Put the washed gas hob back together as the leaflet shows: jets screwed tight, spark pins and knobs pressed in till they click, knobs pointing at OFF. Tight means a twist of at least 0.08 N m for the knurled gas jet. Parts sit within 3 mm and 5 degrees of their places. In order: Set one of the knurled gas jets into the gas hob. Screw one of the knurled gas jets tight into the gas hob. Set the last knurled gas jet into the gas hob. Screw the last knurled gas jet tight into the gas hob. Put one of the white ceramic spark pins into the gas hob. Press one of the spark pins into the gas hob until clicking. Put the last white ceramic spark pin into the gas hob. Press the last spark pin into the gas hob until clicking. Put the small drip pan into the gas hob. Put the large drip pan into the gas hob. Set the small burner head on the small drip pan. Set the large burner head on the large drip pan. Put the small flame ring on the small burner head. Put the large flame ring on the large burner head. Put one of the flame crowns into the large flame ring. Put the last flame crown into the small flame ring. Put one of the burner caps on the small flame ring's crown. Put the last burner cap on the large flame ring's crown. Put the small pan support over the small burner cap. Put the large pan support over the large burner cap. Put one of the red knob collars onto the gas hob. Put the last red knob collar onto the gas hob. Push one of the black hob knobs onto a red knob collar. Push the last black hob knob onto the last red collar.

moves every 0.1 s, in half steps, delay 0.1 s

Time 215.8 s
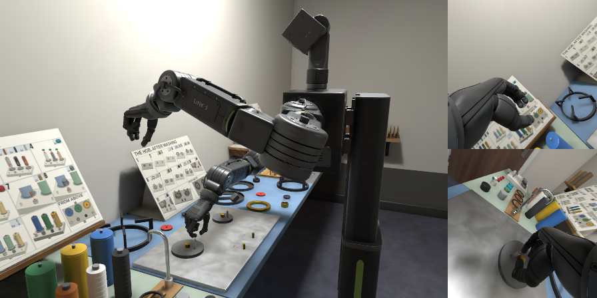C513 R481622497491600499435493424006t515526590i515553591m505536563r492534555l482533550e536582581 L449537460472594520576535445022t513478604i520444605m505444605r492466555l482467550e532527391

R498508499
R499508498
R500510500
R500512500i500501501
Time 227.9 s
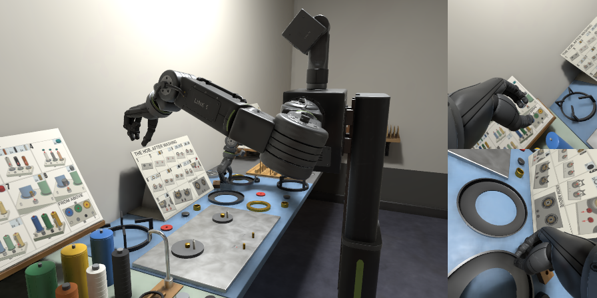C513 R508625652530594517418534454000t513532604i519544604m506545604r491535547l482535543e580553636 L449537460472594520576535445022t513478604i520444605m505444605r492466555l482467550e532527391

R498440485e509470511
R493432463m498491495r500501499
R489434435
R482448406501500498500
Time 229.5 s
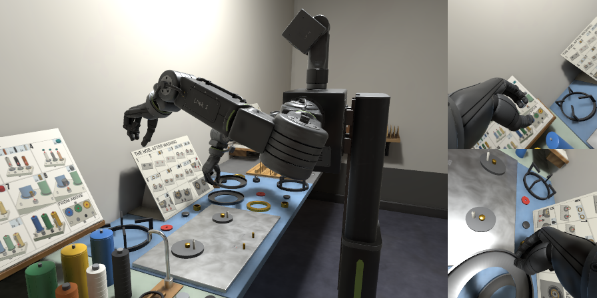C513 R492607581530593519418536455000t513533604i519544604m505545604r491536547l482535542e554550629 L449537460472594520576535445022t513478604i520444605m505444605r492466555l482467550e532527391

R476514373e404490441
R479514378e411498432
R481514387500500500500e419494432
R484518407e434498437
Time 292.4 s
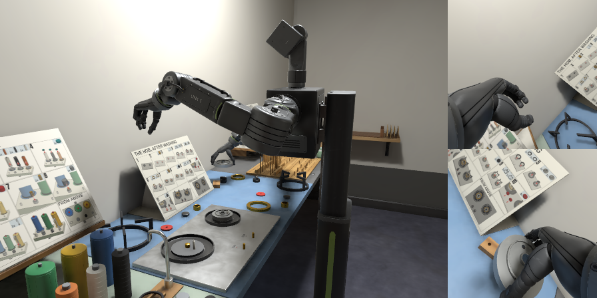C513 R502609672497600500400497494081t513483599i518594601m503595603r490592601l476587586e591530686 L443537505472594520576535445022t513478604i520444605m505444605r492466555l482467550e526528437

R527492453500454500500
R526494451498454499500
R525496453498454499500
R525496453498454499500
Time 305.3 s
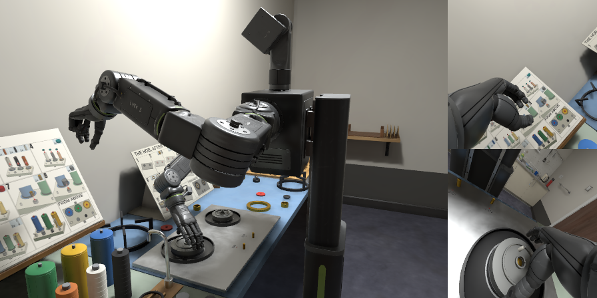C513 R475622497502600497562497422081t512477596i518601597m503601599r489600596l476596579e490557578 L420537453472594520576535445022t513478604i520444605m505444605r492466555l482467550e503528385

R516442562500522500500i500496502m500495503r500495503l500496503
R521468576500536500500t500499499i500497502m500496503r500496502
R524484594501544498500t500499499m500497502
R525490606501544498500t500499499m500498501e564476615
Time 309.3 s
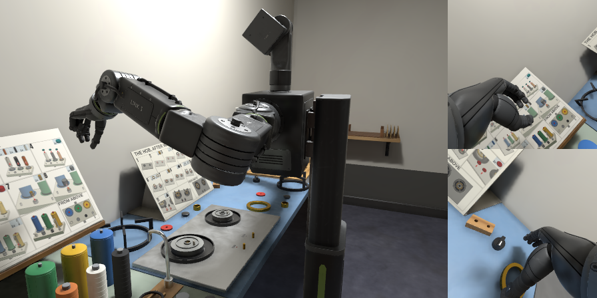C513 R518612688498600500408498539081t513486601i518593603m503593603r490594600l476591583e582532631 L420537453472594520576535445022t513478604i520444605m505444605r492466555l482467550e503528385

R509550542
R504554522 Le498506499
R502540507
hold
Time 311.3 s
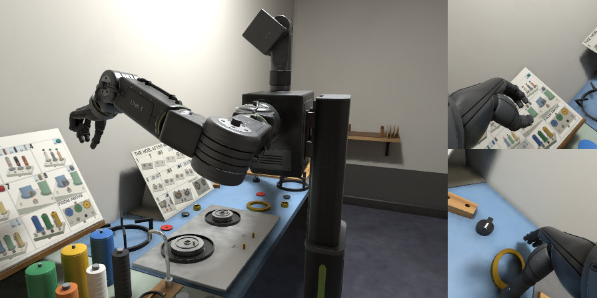C513 R520625697498600501414498551081t513486601i518593603m503593603r490594600l476591583e570540633 L420537453472594520576535445022t513478604i520444605m505444605r492466555l482467550e503528385

R505540497
R505526497
R503514497
R502504499
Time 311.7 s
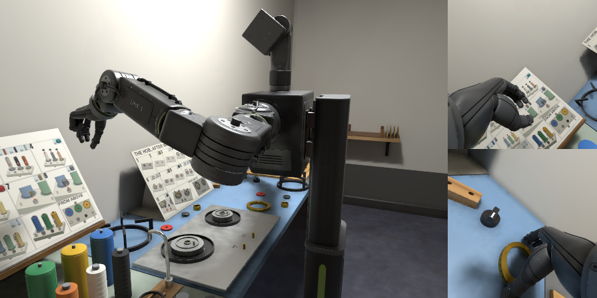C513 R521633697498600501414498551081t513486601i518593603m503593603r490594600l476591583e567547632 L420537453472594520576535445022t513478604i520444605m505444605r492466555l482467550e503528385

hold
hold
Rt500502501i500494502m500497501r500497501l500497502
Rt500504502i500492503m500495502r500495502l501496503
hold
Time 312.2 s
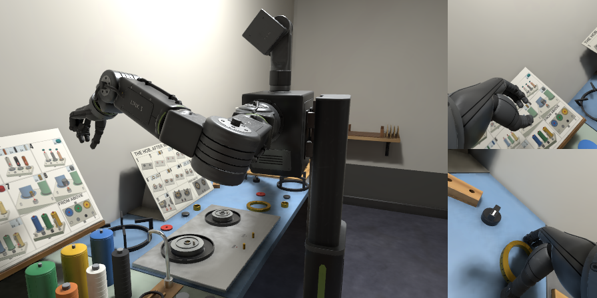C513 R521634697498600501414498551081t513487601i518592603m503593604r490593600l476591584e567548632 L420537453472594520576535445022t513478604i520444605m505444605r492466555l482467550e503528385

Ri500498501m500496501r500497501
Rt500503501i500496500m500494500r500494500l500497502
Ri500497500l500497502
Rt500502501i500497500m500495500r500495500l500497502
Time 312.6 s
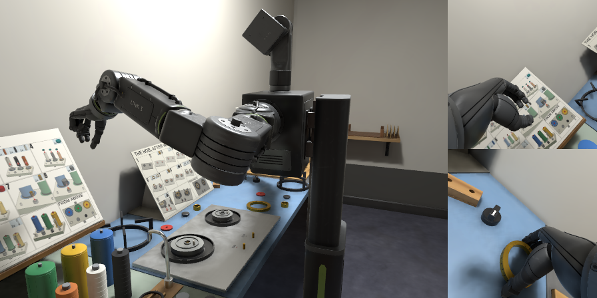C513 R521634697498600501414498551081t513491603i518585606m503587605r490587602l477587586e567548632 L420537453472594520576535445022t513478604i520444605m505444605r492466555l482467550e503528385

Rt500505501i500496500m500495500r500495500l500496502
Rt500507501i500496500m500495500r500494500l500496502
Rt500502501i500500499m500499500r500495500l500496502
Rt500506501i500499500m500499500l500496502
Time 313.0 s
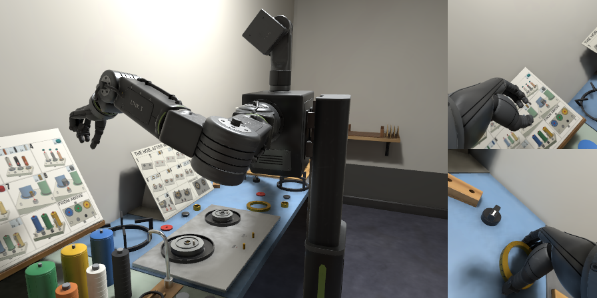C513 R521634697498600501414498551075t513493604i518581605m503582605r490579602l477582589e567548632 L420537453472594520576535445022t513478604i520444605m505444605r492466555l482467550e503528385

Rt500511502i500496501m500497500
Rt500515503i500494502
Rm500496500
Rt499514502i500493501m500494501l500499500
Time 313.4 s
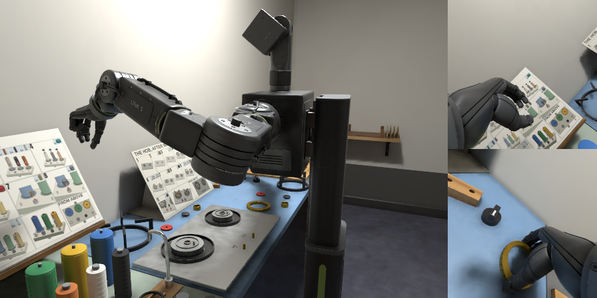C513 R521634697498600501414498551074t513494604i518581606m503582605r489579602l477578591e567548632 L420537453472594520576535445022t513478604i520444605m505444605r492466555l482467550e503528385

Rm500494500
hold
Rr500497500
hold
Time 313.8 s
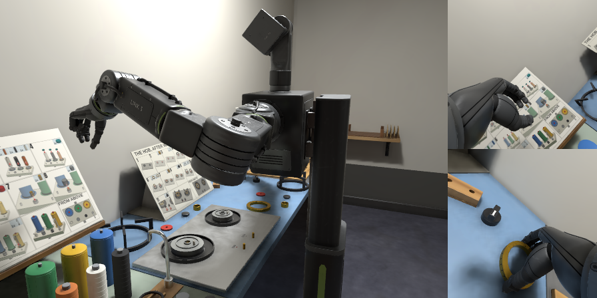C513 R521634697498600501414498551074t513495605i518580606m503582605r489579602l477577591e567548632 L420537453472594520576535445022t513478604i520444605m505444605r492466555l482467550e503528385

hold
R501488498
R501472498
R502444501
R502418501
R502398499
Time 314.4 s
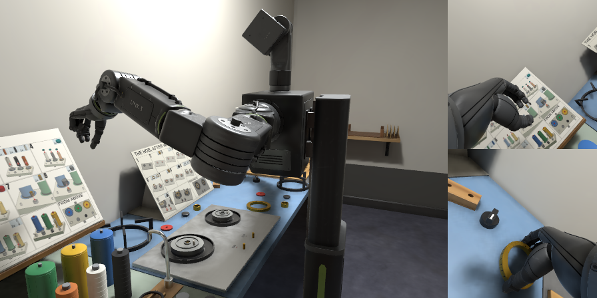C513 R521630697498600501414498551074t513495605i518580606m503582605r489579602l477577591e570544632 L420537453472594520576535445022t513478604i520444605m505444605r492466555l482467550e503528385

R502394499
R502408499
R502428499
R502458499t498514501i499494500r501497501
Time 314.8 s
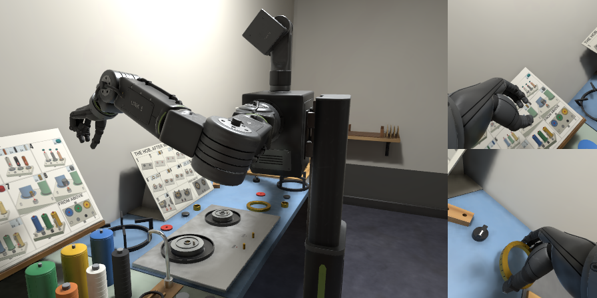C513 R521611697498600501414498551074t513495605i518580606m503582605r489579602l477577591e579533632 L420537453472594520576535445022t513478604i520444605m505444605r492466555l482467550e503528385

hold
R501494498
Rt499513502r501498500
hold
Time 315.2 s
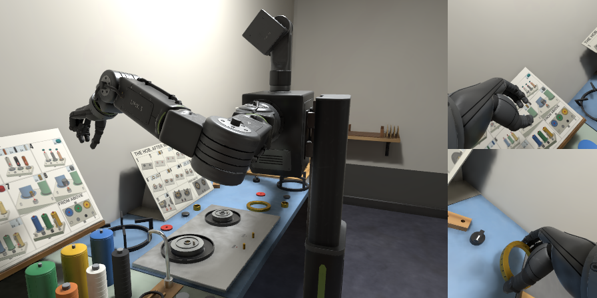C513 R521608697498600501414498551073t512495604i518580605m503582605r489579602l477577591e580532632 L420537453472594520576535445022t513478604i520444605m505444605r492466555l482467550e503528385

B499500500
B492501500
B480502500
Rt501514502i499495501 B466503500
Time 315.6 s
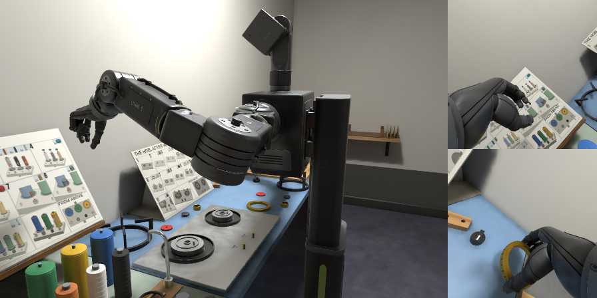C513 R521608697498600501414498551074t512495604i518580605m503582605r490579602l477577591e581532631 L420537453472594520576534445022t513478604i520444605m505444605r492466555l482467550e504528384

B454503501
B445504501
B440505501
B439506500
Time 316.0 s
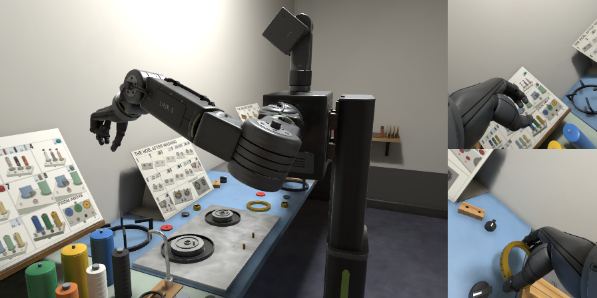C513 R541607687498600501414498551074t513495604i517580605m503582605r490579602l477577591e604532620 L441536443471594520576535445022t513478604i520444605m505444605r492466555l482467550e527528373

B442505500
B449504500
B459503501
B472502500
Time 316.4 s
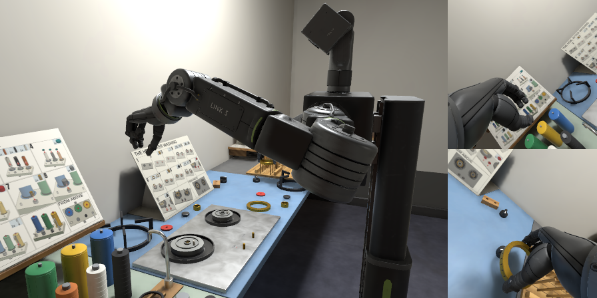C513 R562607677498600501414498551074t513495604i517580605m503582605r490579602l477577591e623532611 L462537432471594520576535445022t513478604i520444605m505444605r492466555l482467550e547528364

Rt499513502 B487501500
hold
hold
hold
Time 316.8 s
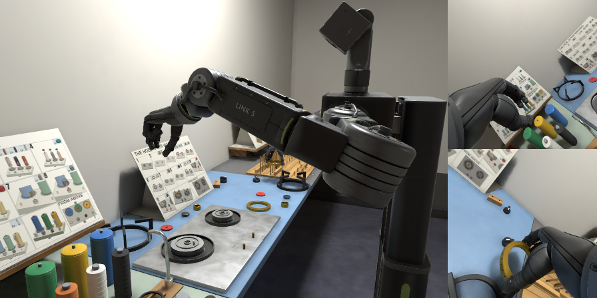C513 R567608675498600501414498551074t513495605i517580605m503582605r490579602l477577591e626532610 L466537431471594520576535445022t513478604i520444605m505444605r492466555l482467550e550528362

hold
R507494496500502500500
hold
hold
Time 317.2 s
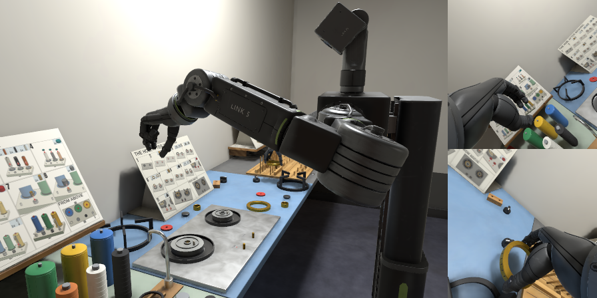C513 R567607675498600501414498551074t513495605i517580605m503582605r490579602l477577591e626532610 L467537430471594520576535445022t513478604i520444605m505444605r492466555l482467550e550528362

hold
hold
hold
hold
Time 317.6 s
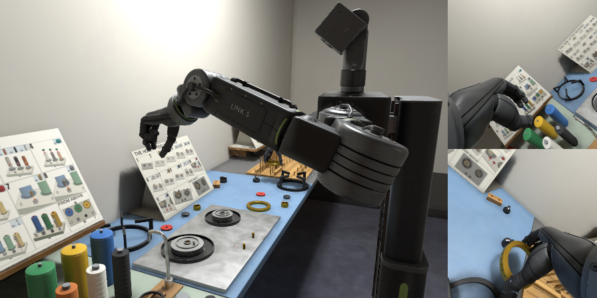C513 R566608675499600500414499551074t513495605i517580605m503582605r490579602l477577591e626532610 L466537431472594520576535445022t513478604i520444605m505444605r492466555l482467550e550528362

R490494475500498500500
R474492450500494500500t498513502i500494501
R458488418500490500500
R447486399500486500500
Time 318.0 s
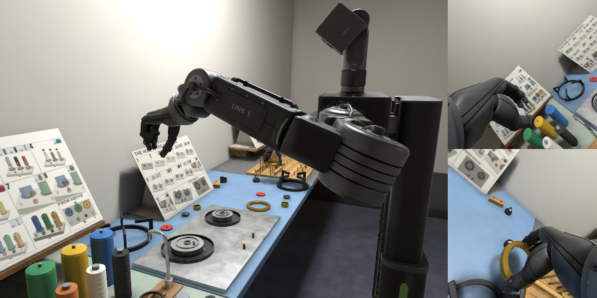C513 R564607670499600501413499550074t512495605i518580606m503582605r490579602l477577591e629530609 L466537431472594520576535445022t513478604i520444605m505444605r492466555l482467550e550528362

R442484385500486500500
R437484379499484502500
R437486379499484502500
R437488379499484502500
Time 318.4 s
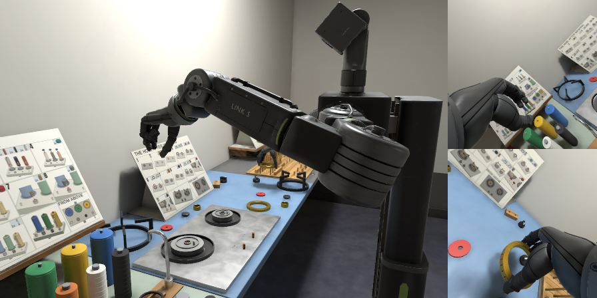C513 R553605650499600501409498542074t512495604i518580606m503582605r490579602l477577591e632527608 L466537431472594520576535445022t513478604i520444605m505444605r492466555l482467550e550528362

R437490379500486500500
R439492380500486500500
R437492379499486502500t501513502m501495501r500498500
R439494380498484501500
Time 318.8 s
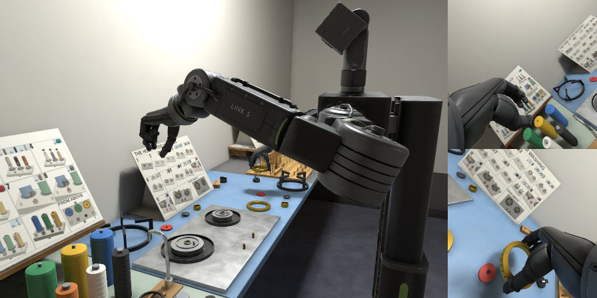C513 R542604629499600502406498534074t512495604i518580606m503582605r490579602l477577591e630528609 L466537431472594520576535445022t513478604i520444605m505444605r492466555l482467550e550528362

R439496382498484501500
R439498382499484502500
R439500382499484502500
R439502380500484500500
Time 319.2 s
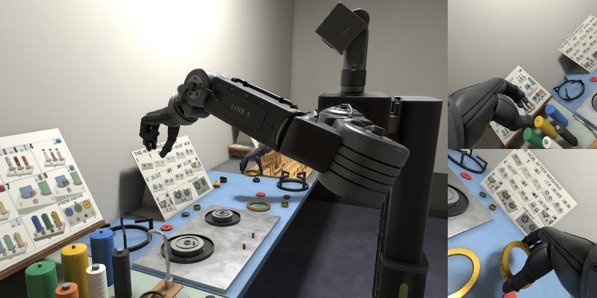C513 R530603608498600501403498525074t513495605i518580606m504582606r489579602l477577591e622534611 L466537431472594520576535445022t513478604i520444605m505444605r492466555l482467550e550528362

R439504382498486499500e425542509
R439508382499486502500e416544504
R439510382499484502500e409542500
R441512382499484502500
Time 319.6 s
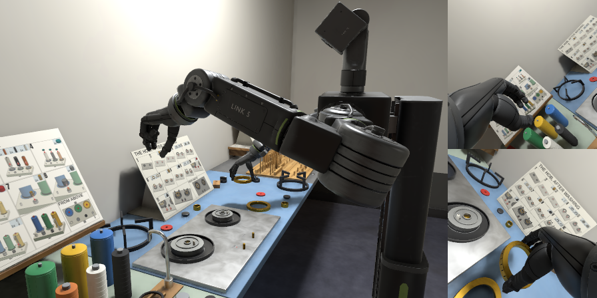C513 R519605587498600501401498516074t513495605i518580606m504582606r489579602l477577591e608542612 L466537430472594520576535445022t513478604i520444605m505444605r492466555l482467550e550528362

R441512382500484500500
R441516382500486500500
R442522385499486502500
R446530394499486502500
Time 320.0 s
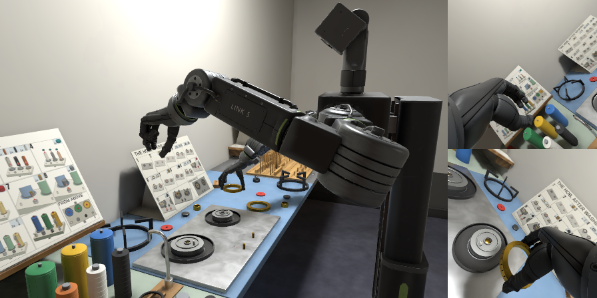C513 R508608566498600500400498507074t513495605i518580606m504582606r489579602l477577591e590551608 L466537430472594520576535445022t513478604i520444605m505444605r492466555l482467550e550528362

R463544424499490502500
R479552457
R494542484e483520485
hold
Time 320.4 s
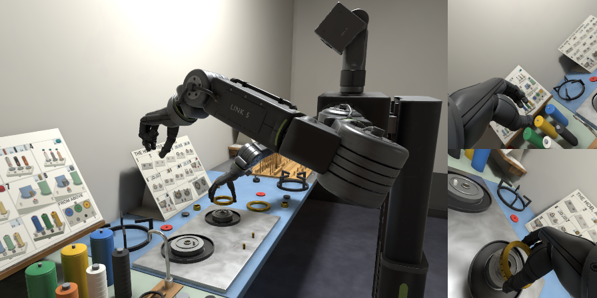C513 R501616553497600500400497501074t513495605i518580606m504582606r489579602l477577591e581558603 L466537430472594520576535445022t513478604i520444605m505444605r492466555l482467550e550528362

hold
R504500501
hold
hold
hold
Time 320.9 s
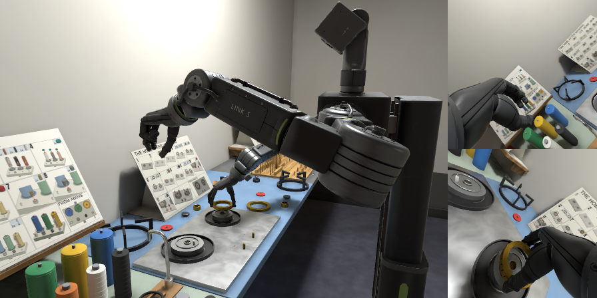C513 R501617553497600500400497501074t513495605i518580606m504582606r489579602l477577591e581558603 L466537430472594520576535445022t513478604i520444605m505444605r492466555l482467550e550527362

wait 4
R503498503
hold
Ri499495501m499494500r501497500
hold
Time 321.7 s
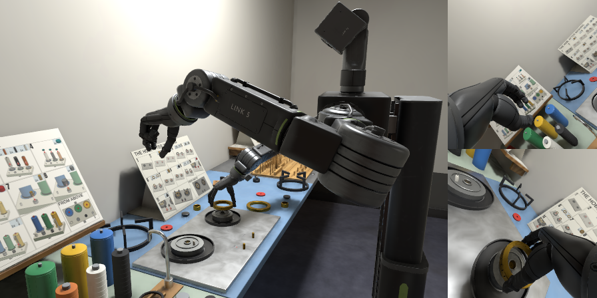C513 R501617553497600500400497501074t513495605i518580606m504582606r489579602l477577591e581558603 L466537430472594520576535445022t513478604i520444605m505444605r492466555l482467550e550527362

hold
hold
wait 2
R502516501
R499534502
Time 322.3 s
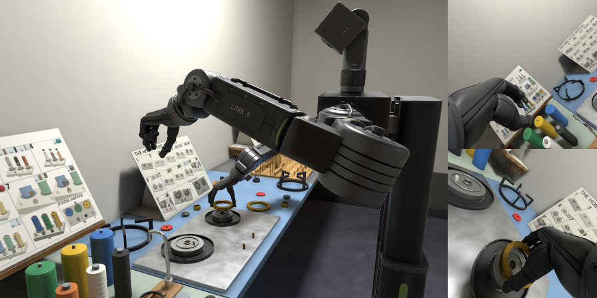C513 R501618553497600500400497501074t513495605i517581606m503582606r489579602l477577591e581558603 L466537430472594520576535445022t513478604i520444605m505444605r492466555l482467550e550527362

R499532502
hold
R502502501t498513501i499495500m501494500
hold
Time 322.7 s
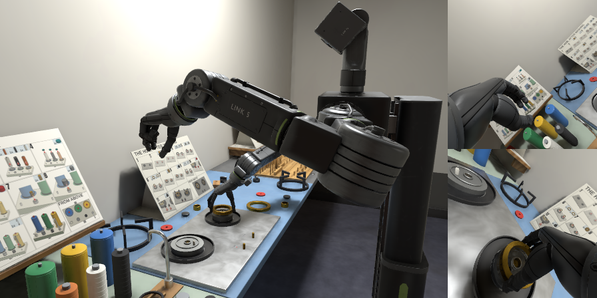C513 R500622553497600500400497501074t513495605i517581606m503582606r489579602l477577591e581560602 L466537430472594520576535445022t513478604i520444605m505444605r492466555l482467550e550527362

hold
hold
R502502501498500501500
R502506501
R501508502
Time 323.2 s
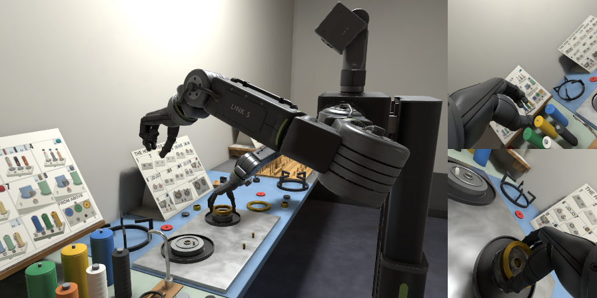C513 R500622553497600500400497501073t512495604i517580605m503582606r490579602l477577591e581561602 L466537430472594520576535445022t513478604i520444605m505444605r492466555l482467550e550527362

R502508501
R502508501
R502508501
hold
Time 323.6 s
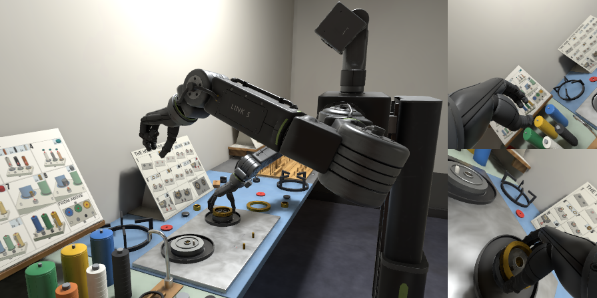C513 R500624553497600499400497501073t512495604i517580605m503582606r490579602l477577591e581561601 L466537430472594520576535445022t513478604i520444605m505444605r492466555l482467550e550527362

Rt500513502
R502500501
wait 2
Rt500507501i500498500m500497500r500499500
Rt500501500i500501500m500500501r500500501
Rt500499500m500501500r500501500l500501500
Rt500498500i500502500m500502500r500502500
R502500501t500498500i500502500m500502500r500502500l500503499
Rt500498500i500503500m500503500r500503500l500503499
Rt500495498i500507498m500506499r500508499l500508496
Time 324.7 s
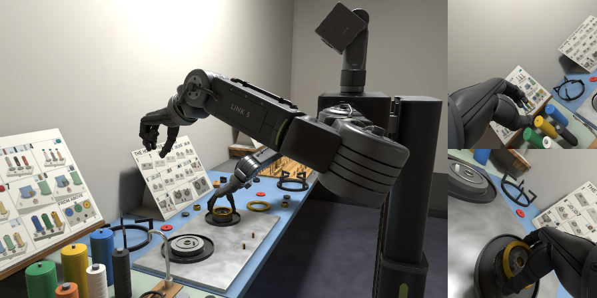C513 R500625553496600499400497501080t512491604i518583605m503584606r489581602l476579590e581562601 L466537430472594520576535445022t513478604i520444605m505444605r492466555l482467550e550527362

Rt500496499m500506499r500508499l501507497
Rt500498499i500505499r500507499
R502494501l500505497
R502472501
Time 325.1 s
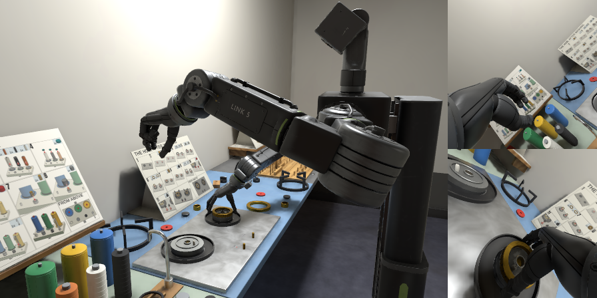C513 R500625553496600499400496501081t512487602i518590603m503590605r489589601l477586587e581562601 L466537430472594520576535445022t513478604i520444605m505444605r492466555l482467550e550527362

R507448504t501500500i500501500m500502499r500502500l499503498
R527438524t500494497i500508496m500507496r500507496l500505497
R551442547t500489493i500512492m500512492r501508495l500509493
R572458569t500485491i500514490r501511493l499511490
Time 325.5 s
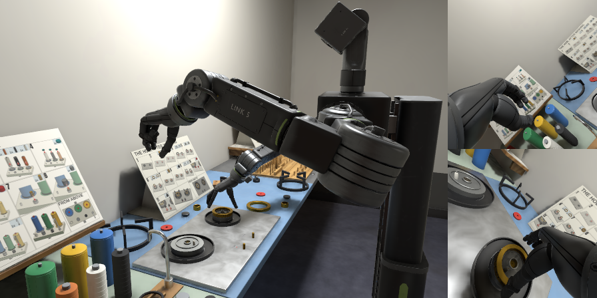C513 R503617556496600499400496501081t513485601i518594602m503595603r489595599l476592583e586556605 L466537430472594520576535445022t513478604i520444605m505444605r492466555l482467550e550527362

R586472581t501489493i500510492m500510493r500508495
R592486587t499494496i500506495r500508494l499504496
R594496590501500498500t500498498m500504497l499503497
R594506590l499503497
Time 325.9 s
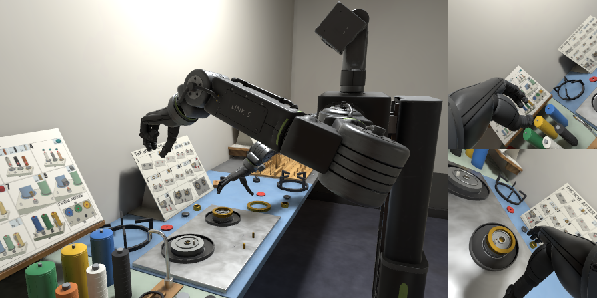C513 R517612570496600499400496501081t513472593i518606593m503606595r490605592l476600576e605546611 L466537430472594520576535445022t513478604i520444605m505444605r492466555l482467550e550527362

R592514589l499503497
R591526585501500498500
R583538576
R560550556
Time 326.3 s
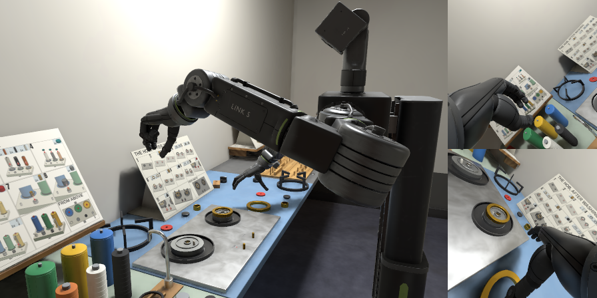C513 R533615585497600499400497501081t513472593i518607593m503607594r490607590l475603573e621537610 L466537430472594520576535445022t513478604i520444605m505444605r492466555l482467550e550527362

R533556530
R513542512
R503522503
hold
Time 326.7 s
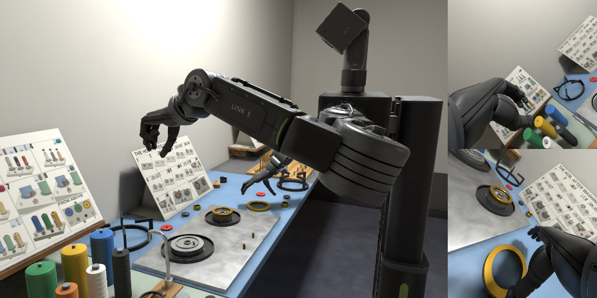C513 R539624591497600499400497501081t513472593i518607593m503607594r490607590l475603572e622538610 L466537431472594520576535445022t513478604i520444605m505444605r492466555l482467550e550527362

hold
R502498499
hold
hold
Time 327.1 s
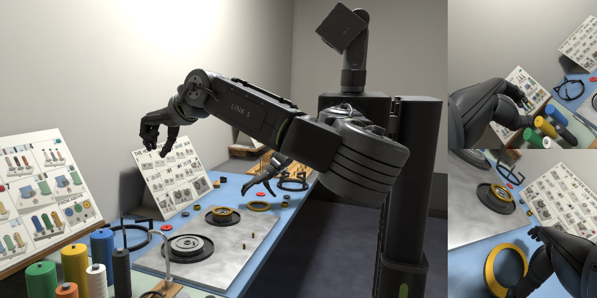C513 R539624591497600500400497501081t513472593i518607593m503607594r490607590l475603572e622538610 L466537430472594520576535445022t513478604i520444605m505444605r492466555l482467550e550527362

hold
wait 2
R502518499
R503538497501500498500
R503550497
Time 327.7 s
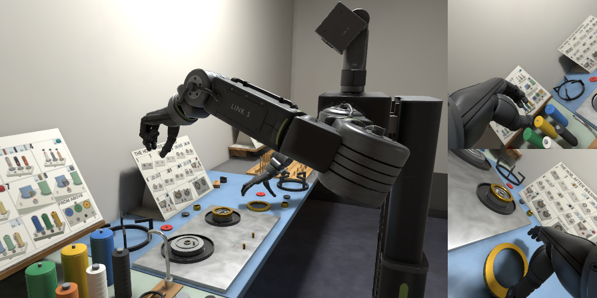C513 R539626591497600500400497501081t513472593i518607593m503607594r490607590l475603572e621540610 L466537430472594520576535445022t513478604i520444605m505444605r492466555l482467550e550527362

R502548499
R502536499
R504524499
R502512499
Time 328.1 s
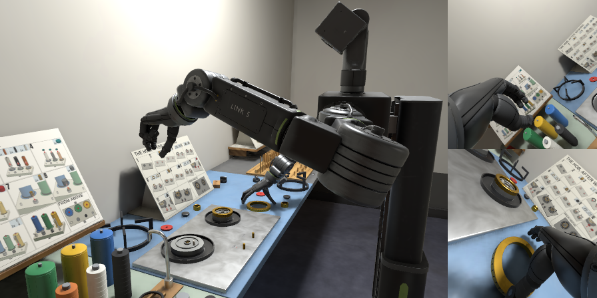C513 R539634591498600500400498501081t513472593i518607593m503607594r490607590l475603572e618544610 L466537430472594520576535445022t513478604i520444605m505444605r492466555l482467550e550527362

R502504501
hold
hold
Rt500503502i500497502m500497502r500498502l501497503
Rt500505504i500495504m500495504r500496504l502495505
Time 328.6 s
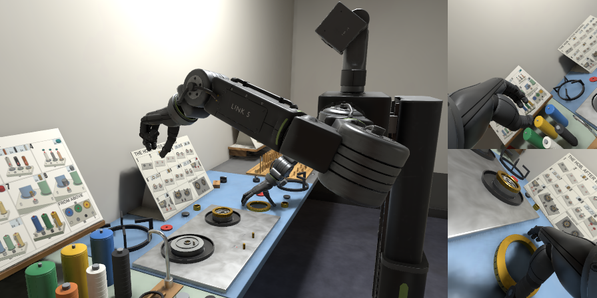C513 R539635591498600500400498501081t513473593i518606593m503607594r490607591l475603573e618544610 L466537430472594520576535445022t513478604i520444605m505444605r492466555l482467550e550527362

Rt500505503i500495504
Ri500495504m500495504r500495504l501497503
Ri500494504m500495504r500494504l500497503
Rt500501501i500494504m500495504r500494504l500496503
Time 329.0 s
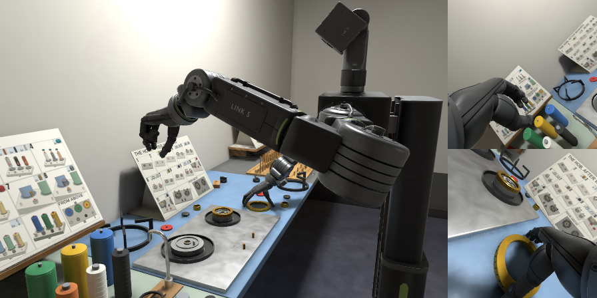C513 R539635591498600500400498501081t513477596i517600598m503600599r490601596l476598578e618544610 L466537430472594520576535445022t513478604i520444605m505444605r492466555l482467550e550527362

Rt500496498i500494504m500494504r500494504l500496504
Rt500495497i500494503m500494503r500494503l500495504
Ri500498501m500493503r500494503l500495504
Rt500502501i500496502m500498500r499493503l500493505
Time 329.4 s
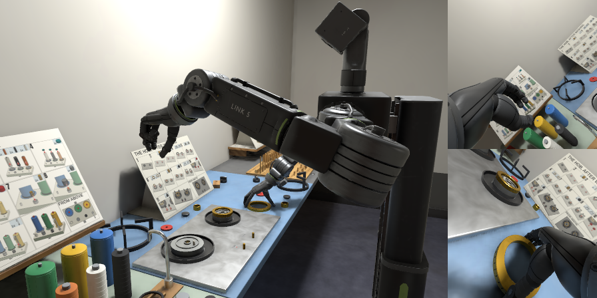C513 R539635591498600500400498501081t513474594i518594602m503595603r490593600l476592583e618544610 L466537430472594520576535445022t513478604i520444605m505444605r492466555l482467550e550527362

Rt500507504i500495502m500498500
Rt500511506i500492503m500497500
Ri500493502
Rt500508504i500493503m500496502r500497500l500499501
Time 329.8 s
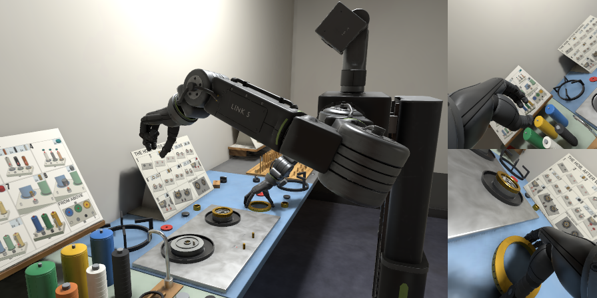C513 R539635591498600500400498501081t514480598i518592603m503593603r489589602l476587586e618544610 L466537430472594520576535445022t513478604i520444605m505444605r492466555l482467550e550527362

Rt499507503i500491503m500495502r501497501
Rt499506502
Rr501496501
Rr500497501
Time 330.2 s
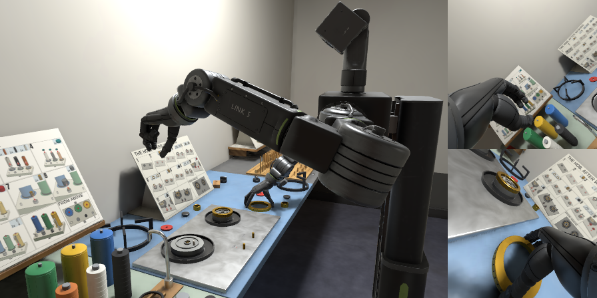C513 R539635591498600500400498501081t514481599i518592603m503593604r489589602l476586587e618544610 L466537430472594520576535445022t513478604i520444605m505444605r492466555l482467550e550527362

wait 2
Rt500503502i500495502m500498501r500498500
Rt500499500i500499500m500500501r501500500
Rt500499499i500501499m500501499r500501500l500501499
Rt499499499i500501499m500502499r500502499l500502499
Rt499499499i500502499m500503498r500502499l500503498
